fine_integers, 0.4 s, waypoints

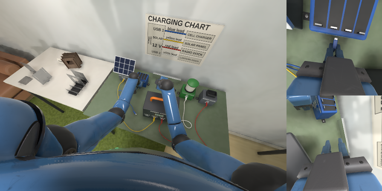R 647 -20 179, 68 17 -71, 73 -21 65, 28. L 676 153 42, 34 -6 -94, -18 -98 0, 11. Base. Camera 99 12 829, 53 9 -84, 17 -99 0
64676,-2024,17902,19924,17187,9600,2751,67636,15289,4207,30524,-2718,5357,1149,0,0,0

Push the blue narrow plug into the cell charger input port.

64693,-2030,17908,19926,17187,9599,2751,68811,15177,4270,30525,-2719,5359,48,4,-13,-1
